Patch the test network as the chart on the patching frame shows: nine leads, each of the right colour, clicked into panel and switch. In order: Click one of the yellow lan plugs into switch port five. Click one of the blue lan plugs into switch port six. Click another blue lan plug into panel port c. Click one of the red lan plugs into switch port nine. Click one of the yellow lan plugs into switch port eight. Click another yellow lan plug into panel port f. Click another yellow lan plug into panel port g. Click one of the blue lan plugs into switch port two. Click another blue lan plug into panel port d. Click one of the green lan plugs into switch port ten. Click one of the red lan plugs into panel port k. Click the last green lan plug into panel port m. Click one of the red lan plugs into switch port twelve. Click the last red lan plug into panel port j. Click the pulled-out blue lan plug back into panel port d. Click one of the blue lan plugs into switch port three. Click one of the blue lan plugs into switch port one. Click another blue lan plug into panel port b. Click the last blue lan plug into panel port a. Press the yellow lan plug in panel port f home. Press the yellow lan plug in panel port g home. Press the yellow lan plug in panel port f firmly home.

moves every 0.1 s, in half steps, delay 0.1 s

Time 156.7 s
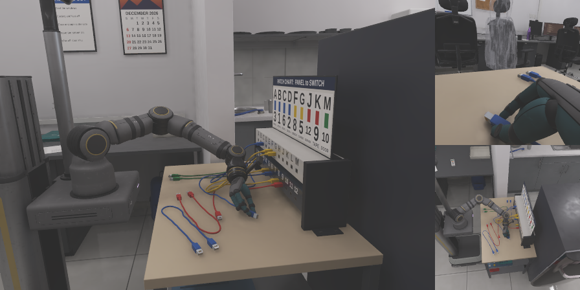C514 R523599440547572449439485423003t513529605i513551606m505537562e448543514

Rt500506497i501493497m500500499
Rt501510496i502489496m500500497
Rt501512496i502488496
Ri502489496m500500497
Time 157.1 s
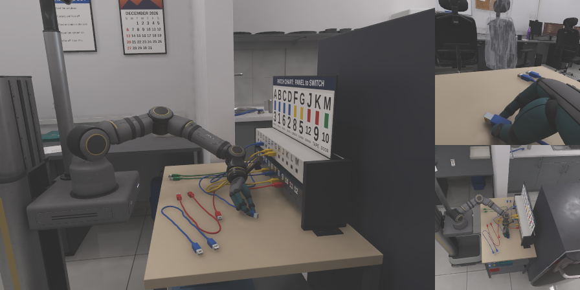C514 R523599440547572449439485423002t513529604i513550605m505537560e448543514

Rm500500497
hold
R499498498
Rm500500497
hold
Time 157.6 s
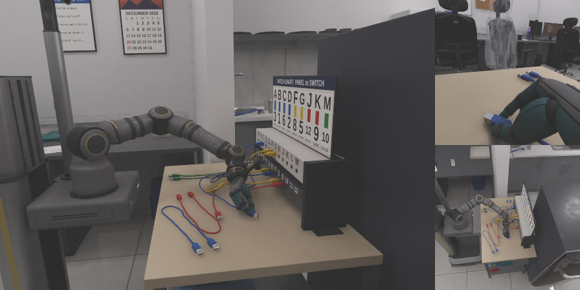C514 R523599440547572449439485423002t513530605i513550605m505537557e448543514

hold
R500480497t502513495i502488495m500500498
R499454498t502515495i502486495
R497418503504498499500m500501498
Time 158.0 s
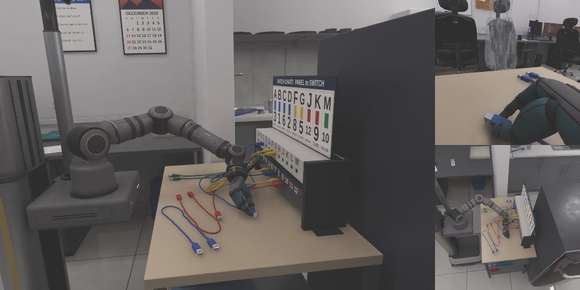C514 R523598440547572449439484423001t513530604i513550605m505537554e448542514

R495388510509494495500t502515495
R495380528521488485500i503485494
R495384546536480474500
R495398562549476468500
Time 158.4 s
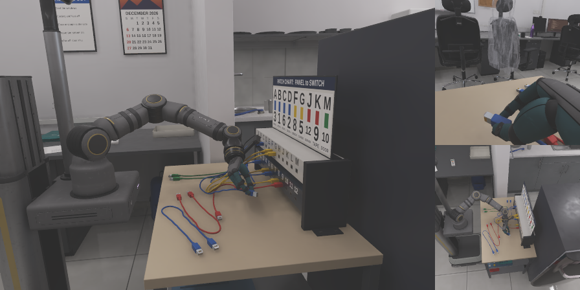C514 R522582442552573455441492420001t513531604i514550605m505538553e444532515

R496408569555472466500
R498422571558470469500
R500434571559470470500
R502448572562470473500
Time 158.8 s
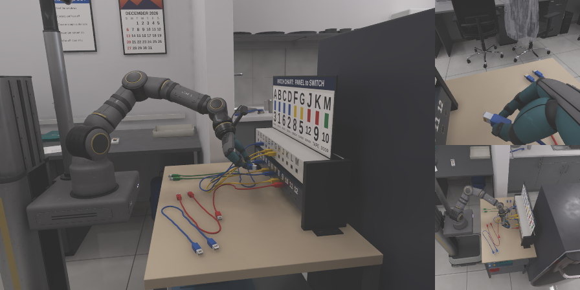C514 R522566456571570490458530415001t513530604i514550605m505538552e427507509

R503456574563470475500
R503466574564470476500
R505470573564470479500
R505474573565470484500
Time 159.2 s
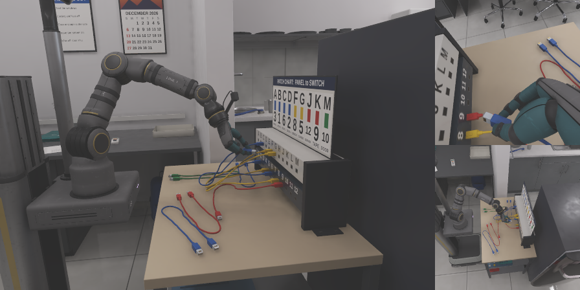C514 R523560467578559520475559423001t513530604i514550605m505538552e420496499

R505476573566470485500
R504480575566470488500
R506488577567470489500
R506500577567470492500
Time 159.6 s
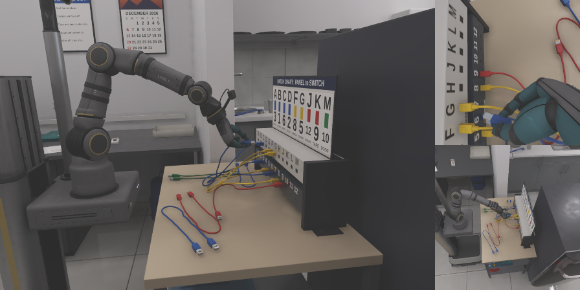C514 R524557480577540550491584446001t512530604i514550605m505538552e416489483

R508514577567470495500
R514526578567470498500
R523538575565472499500t504514495
R538546562554476501500
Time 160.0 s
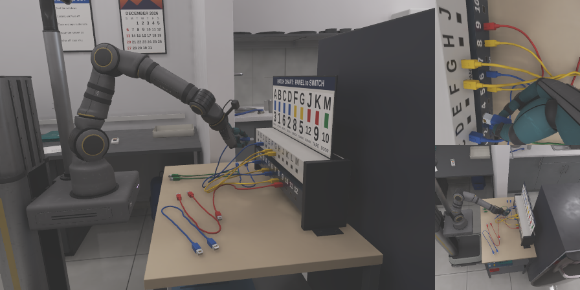C514 R525559495566514574499598482001t512530604i514550605m505538552e423492480

R549552548540482500500
R549550529524490500500
R541542517
R526528506
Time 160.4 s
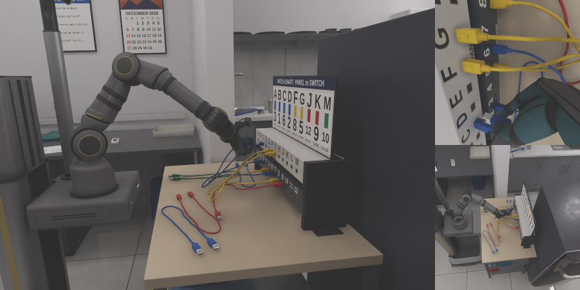C514 R531565501561501580500600499001t513530604i514550605m505538552e434497483

hold
hold
hold
hold
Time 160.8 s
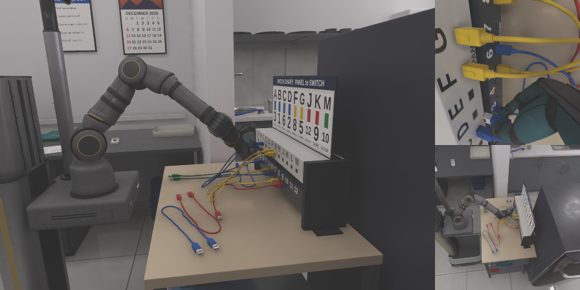C514 R534567502560500580500600500001t513530604i514550605m505538552e438501484

hold
R504502502507500499500
R508502503514502498500
R514504504520502496500
R514504504520502496500
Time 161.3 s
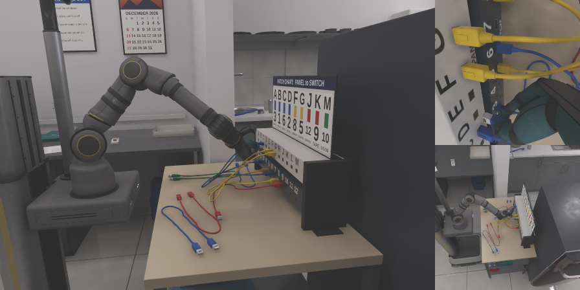C514 R534568502561497579500600504001t513530604i514550605m505538552e439501483

R514504504516502497500
R513500502
R513500500
R513500500
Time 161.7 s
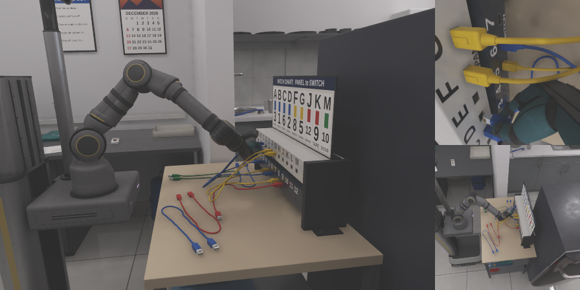C514 R537568503561489578502599512001t513530604i514550605m505538552e442503483

hold
hold
hold
hold
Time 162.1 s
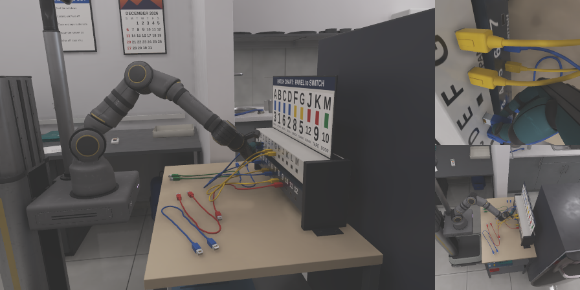C514 R538568503561489578502599513001t513530604i515550605m505538552e443504483

hold
R503498500503500503500t504515495
R506498500504500505500
R507498499507498508500
R508498501507498508500
R508496501507498508500
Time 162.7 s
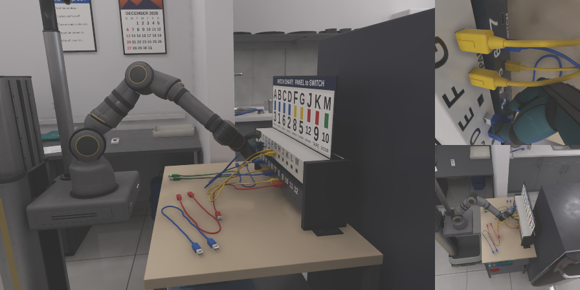C514 R538568503561489578499599515001t513530604i514550605m505538552e443505482

R511496501505500506500
R511498501504500505500
R513498502503500503500
hold
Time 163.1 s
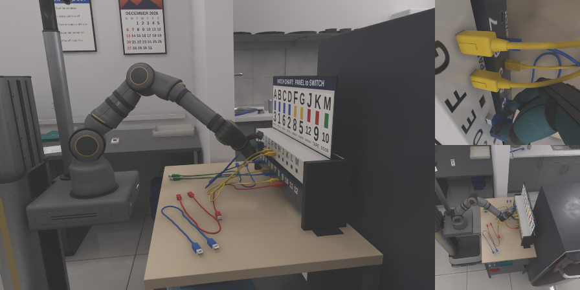C514 R539567503561489578496598517001t513531604i514550605m505538552e444506482

R508498501501500502500
hold
Rt506514495
hold
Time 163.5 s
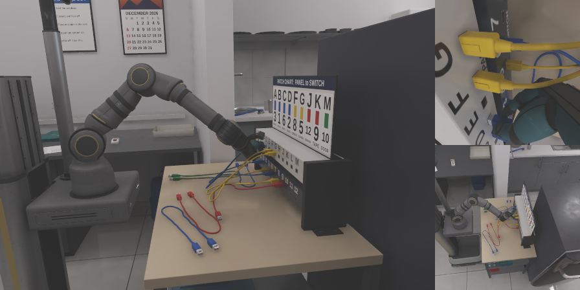C514 R539567503561489578495598518001t513531604i514550605m505538552e445506482

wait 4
Rt507523490i503478490m500500501
R507498502504500502500t508534480i506467480
R508498503505500503500t509537477i508465477
R510496505507500505500
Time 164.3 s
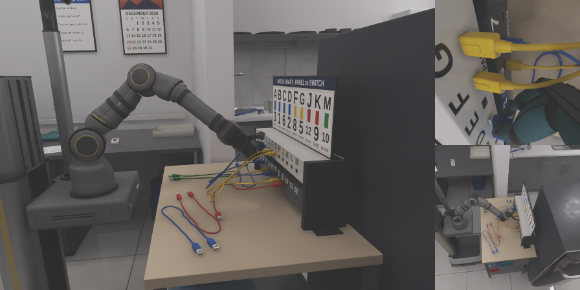C514 R540567503561489578495598518000t513531604i513550605m505538553e445506482

R512496505507500505500t509536477
R515496505507500505500m500500499
R517496507508500506500
R518496506508498506500
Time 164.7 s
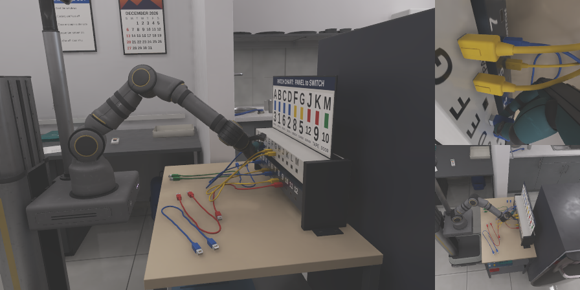C514 R540567503562488578492597521000t511532604i513550605m505538553e446507481

R519494507508498506500
R522494507507498508500t507535478i508464477
R523494509507500508500
R523494509508500506500
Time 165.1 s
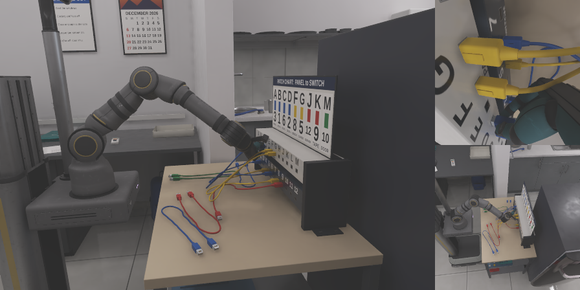C514 R541567503561488578487596524000t508533603i513551605m505538552e448509481

R522492507507500505500
hold
hold
hold
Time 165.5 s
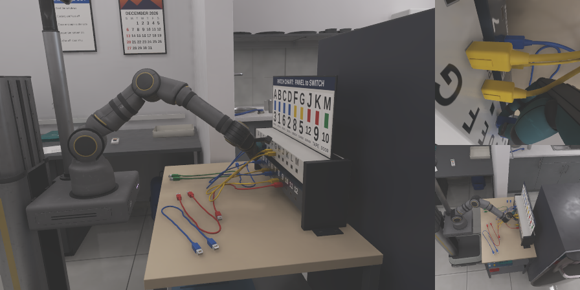C514 R542567503562489578484595527000t506534602i513551605m505538552e449510480

hold
R507494508t506520491i504477490
R504494507t500502499i500498499
Rt500499500i500501500
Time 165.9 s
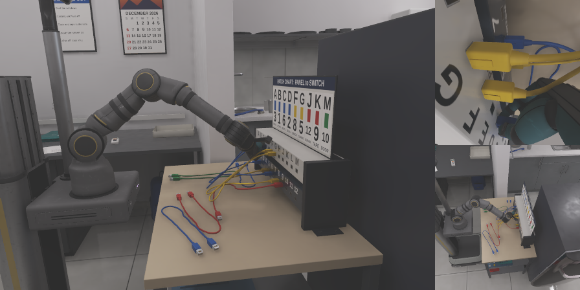C514 R542567503562489578484595527000t506534602i513552606m505538552e449510480

R502494506t500498500i500501500
R487496488t500498500e494494502
R467496471t500497500i500501500e486482496
R441486453t502491501i500505499m500500502e469464492
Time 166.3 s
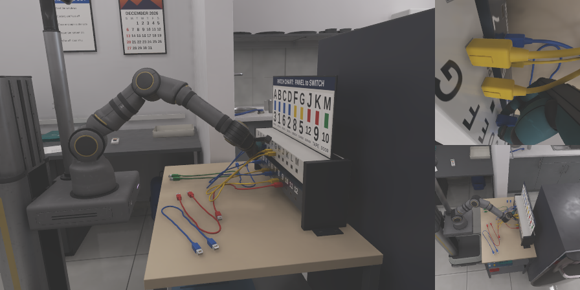C514 R542567503562488578484595527002t506532602i513556606m505538552e449510480

R427472446502500499500t505491502i500505499m500499506
R434460457t505493501i500504499m500499507
R451458474t504496501i500501500m500499506
R471470488t503498500i500497500m500500504
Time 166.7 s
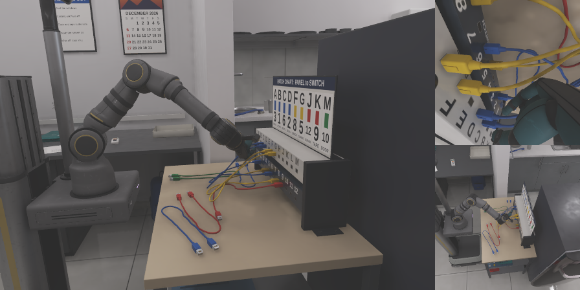C514 R532563495562487577485595528013t510523604i513561605m505537558e443503479

R486482496m500500503
Rt501499500
hold
hold
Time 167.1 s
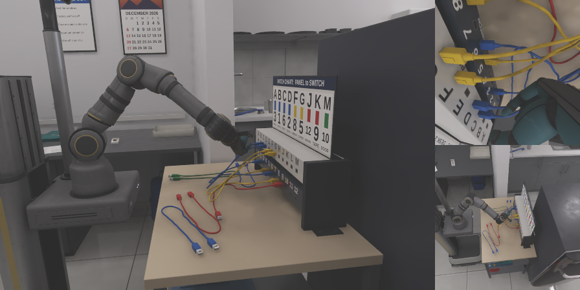C514 R529560495562487578485595528013t512521604i513558605m505537562e439500478

hold
R500500503499498498500
R494500511496492493500
R486500523491482484500
R475498535486470475500
R464498550480458464500
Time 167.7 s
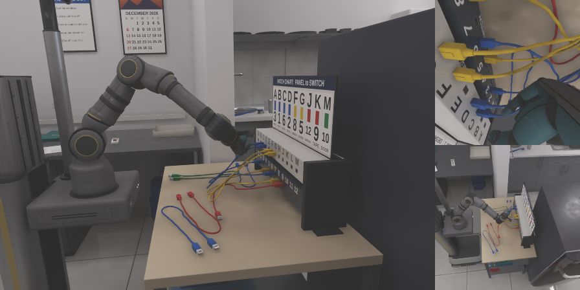C514 R528560496559486580487596526013t512521604i513558605m505537562e439500478

R453498562476446454500
R438500572474434443500
R424500581474422433500
R410502583476412426500
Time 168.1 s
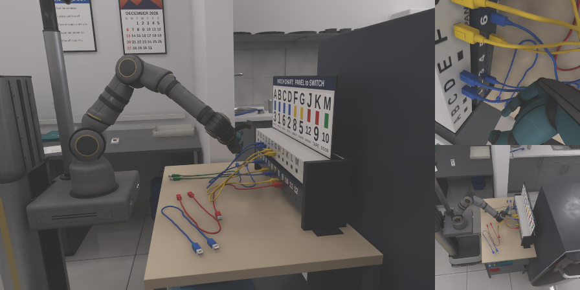C514 R520560506533487594504599513013t512521604i513558605m505537562e438499479

R397504583479404418500
R388506578482396412500
R380510572489390407500
R375512563496386403500e480492517
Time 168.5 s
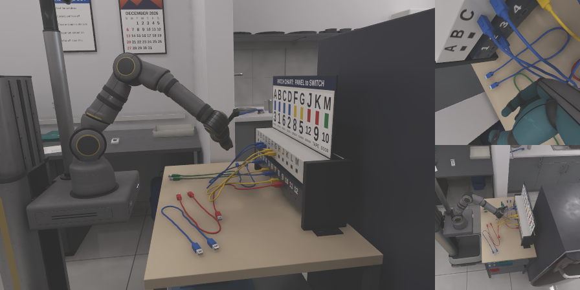C514 R504561519480497598540591511013t512521604i513558605m505537562e435497481

R374514550503382402500e479492518
R375514539510382404500
R382516528517382409500
R389516519522384415500
